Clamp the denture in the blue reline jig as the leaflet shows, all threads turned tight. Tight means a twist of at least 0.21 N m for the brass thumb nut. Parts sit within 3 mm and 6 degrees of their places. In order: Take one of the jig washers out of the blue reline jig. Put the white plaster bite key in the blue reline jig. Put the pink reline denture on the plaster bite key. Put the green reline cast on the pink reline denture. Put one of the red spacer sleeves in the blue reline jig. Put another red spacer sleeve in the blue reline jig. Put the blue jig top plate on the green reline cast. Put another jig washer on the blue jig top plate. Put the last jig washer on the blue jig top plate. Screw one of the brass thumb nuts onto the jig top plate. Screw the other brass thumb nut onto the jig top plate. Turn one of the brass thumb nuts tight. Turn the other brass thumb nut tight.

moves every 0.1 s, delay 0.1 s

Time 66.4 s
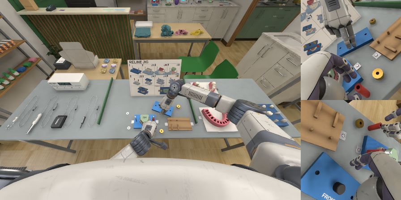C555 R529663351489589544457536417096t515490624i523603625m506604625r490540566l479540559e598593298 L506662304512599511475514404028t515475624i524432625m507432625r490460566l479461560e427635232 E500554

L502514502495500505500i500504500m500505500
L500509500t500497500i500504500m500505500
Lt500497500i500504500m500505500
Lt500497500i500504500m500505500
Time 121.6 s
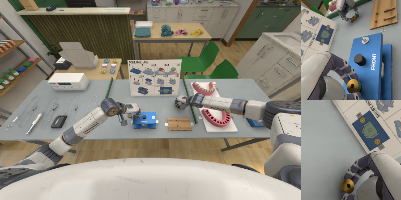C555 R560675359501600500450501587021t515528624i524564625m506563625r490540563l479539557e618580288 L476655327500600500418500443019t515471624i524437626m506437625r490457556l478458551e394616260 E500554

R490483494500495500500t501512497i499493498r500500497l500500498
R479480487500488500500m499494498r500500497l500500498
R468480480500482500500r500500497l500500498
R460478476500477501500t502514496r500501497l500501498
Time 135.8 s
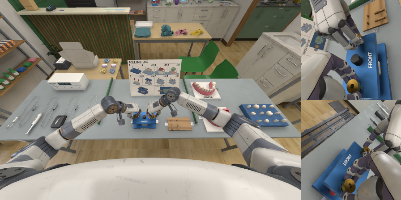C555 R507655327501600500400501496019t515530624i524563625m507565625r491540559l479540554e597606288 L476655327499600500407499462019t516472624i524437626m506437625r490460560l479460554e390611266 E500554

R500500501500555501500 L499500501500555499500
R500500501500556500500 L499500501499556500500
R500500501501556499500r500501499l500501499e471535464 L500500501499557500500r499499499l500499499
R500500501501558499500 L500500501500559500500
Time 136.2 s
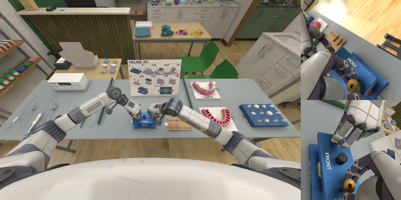C555 R507655327500600499427501568019t515530624i524563625m507565625r490541558l479541552e597617272 L476655327500600500408500539019t516471624i524437626m506437625r490459557l479459552e395605282 E500554

R500500501501558499500t502514496i499493498m499492497 L500500501500558500500t500486496i499509497m500507497r500499499
R500500501501551499500t501506499i499497499m500497499 L500500501499552500500t500494499i500504499m500503499
R501500501501543499500t500499500i500501500m500501500r500499501l500499501 L501500501499544501500t500501500i500499500m500499500r500501500l500501501
R501500501500529499500t500497500i500503500m500503500 L501500501500530501500t500503500i499497500m500497500r500501501e517487520
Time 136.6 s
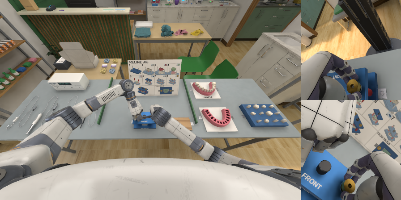C555 R507655327500600500488500599020t515529624i524563625m506565625r490541557l478541551e577631259 L476655327501600500455500589020t516472624i524437626m506437625r490458556l478458551e409602297 E500554

R500500500500516499500t500496500i500505500m500505500 L500500501500516500500t500504500i499495500m500495500
R500500500500504499500t500494500i500507500m500506500r500500502l501499502 L500500501500504500500t499507500i500490499m500492500r500500503l501501502e500493505
R500500500500496500500m500504500l501498503 L500500500500496500500t499504500m500494500r500501504l501501504
R500500500500483500500t500497500r500501504l501499505e522494507 L500500499500483500500t500501500i500496500r500502504
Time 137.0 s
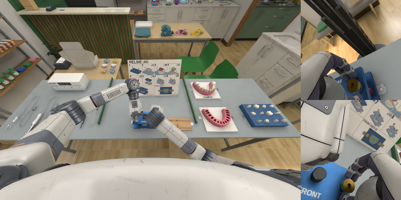C555 R507655327500600500515500599032t515523624i524570625m507571625r490540559l479540554e568633257 L476655327500600500481500598034t515478624i524429625m506429625r490459559l478460553e414598302 E500554

R500500500500470500500r500500504 L500500499500470500500i500501500r500502503
R500500500500457500500 L500500500500458500500r500500502l500500502
R500500500500448500500r500500502l500500502 L500500500500449500500r500500502
R501500500500443501500r500500502 L499500499500444500500r500500502l500500502e465512461
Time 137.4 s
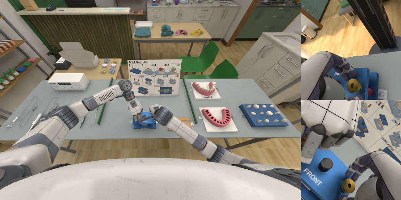C555 R507655327501600500468501595035t515522624i524572625m506572625r490540563l479539558e580629261 L476655327500600500438500579035t515478624i524428625m506428625r490461563l479460557e407600296 E500554

R501499500499443501500r500500502 L499500499500443500500r500500502l500500502
R501499501499444501500r500500502l500500501 L500500500500443500500
R500499501499445501500 L500500500501445499500r500499501
R500500501499445501500 L501500499501446499500r500499501e485514459
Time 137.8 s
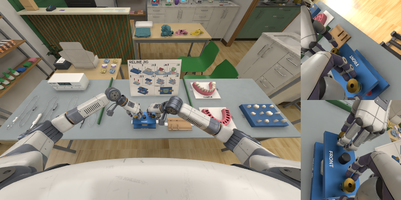C555 R507655327502600500409502542035t515522624i524572625m506572625r490540566l479539559e598616274 L476655327499600499400499508035t515478624i524428625m506428625r490461565l478460559e393604281 E500554

R500499501499445501500 L501500499501446499500e502528454
R499499501499444502500e477485534 L501500499501444500500
R499499501499443501500 L500500500501443500500e526537459
R499500500499442501500 L500499500501442500500
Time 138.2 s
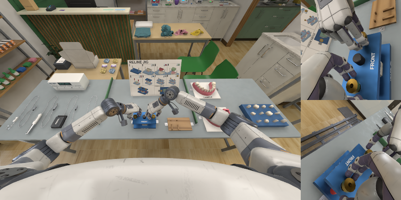C555 R507655327501600500406501465035t515522624i524572625m506572625r490541566l479539560e595606289 L476655327500600499424500435035t515478624i524428625m506428625r490460566l478460559e392613263 E500554

R499499501499442500500t500501500m500499500 L500500500500442501500i500501500m501501500
R500499501499447500500t500505500i500496500m500495500 L500499501500447501500t500496500i500505500m501505500
R500499501499455500500 L501500500501455501500m500505500
R500500500500468500500t500505500i500496500m500495500 L501500500501468501500t500496500i500505500m500505500
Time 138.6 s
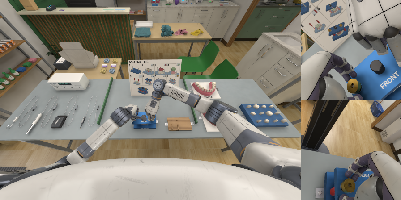C555 R507655327500600500459500409030t515524624i524570625m506569625r490541566l479539560e579600302 L476655327501600500492500400030t515476624i524431625m507431625r490460566l478460559e411628250 E500554

R499500500500481500500t500504500i500496500m500499500 L501500499500481501500t499496500i500505500m500505500
R500500500500494499500t500504500i500496500 Li500505500m500505500
R500500500500503499500t500504500i500496500m500501500 L500501500499502501500t500496500i500503500m500505500
R500500500500514500500t500499500i500495500 L500501500500515501500t501497499m500502499
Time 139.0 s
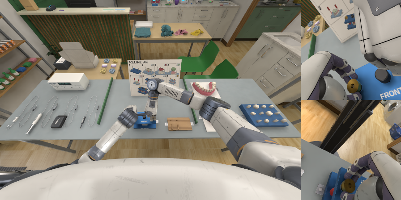C555 R507655327500600500481500402023t515529624i524565625m506567626r490541566l479539560e572598306 L476655327501600500516500401022t515473624i524435626m507435626r490460566l478460559e422633248 E500554

R500500500500527500500t500504499i499498500m500496499 L500501499500527501500t501490497i499505498m500504497r500500498l501500498
R500500500500540500500t501511497i498496498m500494498r500500497l501500498 L500501499500540500500t501484495i499508497m499506496r500500497e451478513
R500501500500550500500t501509497 L500500500499550500500t500484495i499509497m499507497r500500497l501500497
R500501500501556500500t501510497i499495498r500500497l501500497e544512471 L500500500499556500500t501485496m500508498r500500497
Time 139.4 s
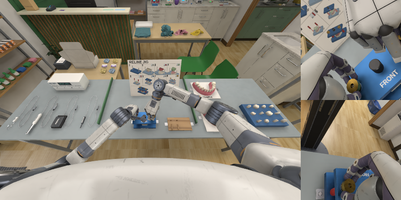C555 R507655327501600500440500420020t515530624i524565625m506566625r490541564l479539559e579601302 L476655327499600500471500404020t516471624i524436625m506436624r490460564l479460557e410628251 E500554

R500500500501557500500t501510497m500495498r500500497l501500497 L500500500500557499500r500500497l500500498
R500500500500557501500t500511497i499494499 L500500500500557499500r500500497l500500498
R500500500500556501500t500510498i499495499r500500497l500500498 L499500500499556499500r500500497l500500498e485470537
R500500500500554500500r500500497l500500498 L499500500499554499500
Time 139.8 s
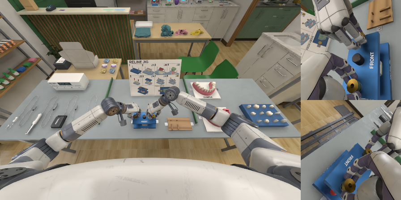C555 R507655327501600500401501488020t515530624i524564625m507566625r491540561l480539555e596606289 L476655327499600501411499455019t515471624i524436625m506437625r490460560l479460555e391612265 E500554

R500500500500555500500l500500498e506522466 L500500500499555499500r500499497l500499498
R500500501501555500500t501512496i499494498m499493498r499501497l500501498 L500500500499555499500
R499500501501556500500t501514496i498493498 L500500500499557500500
R499500501501557500500t501515495i498492498m500492497l500501499 L500500500500558500500r499499499l500499499
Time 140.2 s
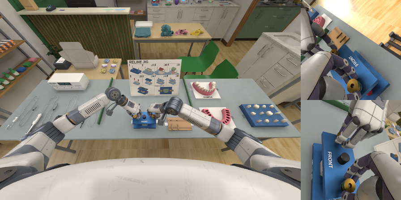C555 R507655327500600499422501562020t515531624i524564625m506566625r490541558l479540553e599615275 L476655327500600500405500532019t515470624i524436625m506436625r491459557l479459552e394606280 E500554

R500500501501558499500r500501499l500501499 L500500500500558500500
R500500502500555499500t501508498i499496499m500496499 L500500500500554500500t500492498i499505499m500504499r500499500
R500499501500547499500t500501500i500499500m499500500r500500501l500500501 L500500500500546500500t500499500i500501500m500501500r501501500l500501501
R501499501501535499500t500498500i500502500m499502500r500499501l500499501 L500500501500534501500t500502500i500498500m500498500e521487522
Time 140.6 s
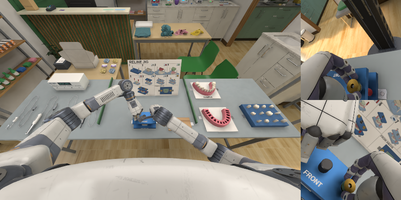C555 R507655327499600499490501599020t515530624i524564625m506566625r490542557l478541552e581629262 L476655327501600500457500590020t515471624i524436625m506436626r490459557l478458552e408602296 E500554

R501500501501522499500t500497500i500504500m500504500 L500500501500521501500t500503500i500496500m500496500
R500500500500511499500t500494500i500506500m500506500r500500501l500500501 L500500501500511500500t500506500i500493500m500492500r500500502l501500501e505491509
Rt500494500i500505500m501504500r500500504l501499503 Lt500505500m500492500r500501502l500500502
R499500500r500499504l501498503 L500500500i499497500m500495500r499500505l501502503
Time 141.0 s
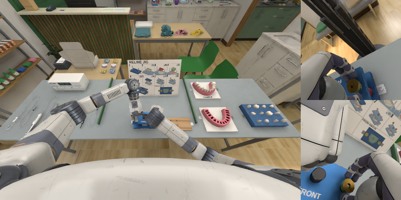C555 R507655327500600500518500598031t515524624i524570625m506571625r490541558l478540553e569632259 L476655327500600500484500599031t515476624i525430625m506430626r491460558l478459553e414598302 E500554

Rr500498503l501499504 Lm500499500r499500504l500501505
Rr500499503l500500503 Lr500501503
Rt501500500l500501503 Lr500500502
R500500500500497500500r500500502l500500502 L500500500500497500500r500500502l500500502
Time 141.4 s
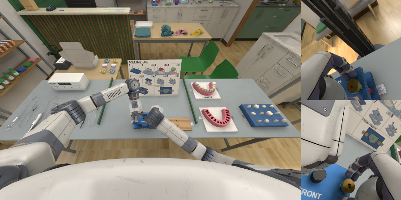C555 R507655327500600500518500598035t515521624i524571625m506572625r490539563l478539558e569632259 L476655327500600500484500599035t515478624i524428625m506428626r490461563l478461558e414598302 E500554

R500500500500492500500 L500500500500492500500
R500500500500481500500r500501501 L500500500500481500500r500500502l501500501
R500500500500469500500r500501501e536489510 L500500500500470500500
R501500500500457500500r500501501 L499500500500458500500
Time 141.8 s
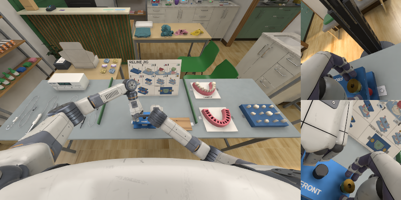C555 R507655327501600500499500600035t515521624i524571625m506572625r490540565l478539559e573631260 L476655327500600500465500594035t515478624i524428625m506428626r490460565l479461559e412599300 E500554

R501500500500448500500 L500500499500448500500r500499501
R501500500499444501500r500500501 L499500499500444500500e462506464
R500500500499443501500 L499500500500443500500
R501500501499444501500 L499500500500444499500
